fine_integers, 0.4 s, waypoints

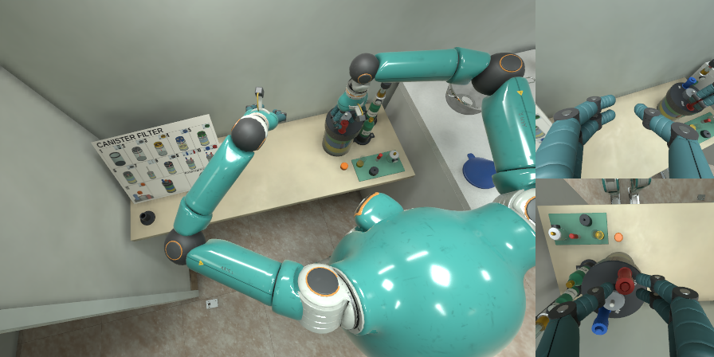R 480 -76 234, 0 0 -100, 10 100 1, 30, tips 0 -24 145, 12 23 146, -12 23 147. L 522 178 369, 65 -36 -67, -49 -87 0, 25, tips 0 22 145, 12 -20 146, -12 -20 147. Base. Camera 73 285 988, 38 -5 -93, -33 -94 -8
47964,-7554,23376,1510,31340,80,2977,0,-2412,14520,1152,2274,14624,-1151,2277,14651,52185,17832,36858,26115,-6823,11660,2495,0,2169,14536,1152,-2045,14642,-1152,-2028,14669,0,0,0

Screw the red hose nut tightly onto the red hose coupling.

47912,-7550,23194,-11996,28985,-17,2968,0,-2423,14518,1152,2229,14614,-1152,2283,14647,52201,17838,36677,26129,-6816,11619,2513,0,2117,14559,1152,-2056,14637,-1152,-2039,14663,9,-2,-2
